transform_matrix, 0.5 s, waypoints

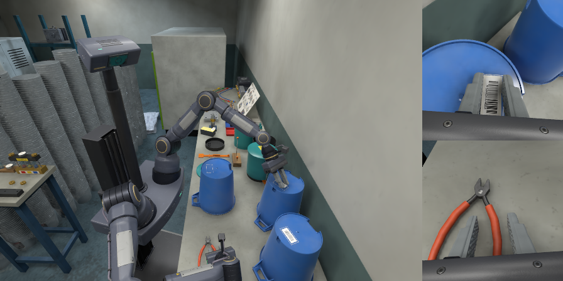R 428 -154 28, -39 61 -69, 85 53 -1, 36. L 675 100 253, 54 -42 -73, -61 -79 0, 23. Base. Camera 546 -633 908, -23 81 -54, 96 28 0
right matrix: -0.361 0.846 -0.393 0.428 0.582 0.534 0.614 -0.154 0.728 -0.007 -0.685 0.028; gripper: 0.036
left matrix: 0.581 -0.611 0.538 0.675 -0.448 -0.792 -0.415 0.100 0.679 0.000 -0.734 0.253; gripper: 0.023
base: 0.000 0.000 0.000

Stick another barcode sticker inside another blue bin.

right matrix: -0.361 0.846 -0.393 0.428 0.583 0.534 0.613 -0.154 0.728 -0.008 -0.686 0.028
left matrix: 0.581 -0.611 0.538 0.675 -0.448 -0.792 -0.416 0.100 0.680 0.000 -0.734 0.255; gripper: 0.038
